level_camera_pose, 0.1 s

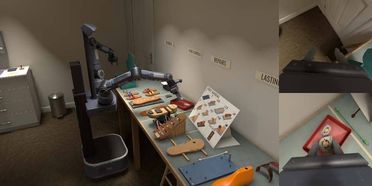R 332 845 1784, 49 87 -11, -21 0 -98, 47. L -339 739 2601, 14 87 48, 96 0 -28, 65. Base. Camera 1759, -2 40 92, 100 4 0
R583711696549587489479500402047 L415685900514587548596500472065 B500500500

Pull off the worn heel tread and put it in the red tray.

R584713698549587491482500402037
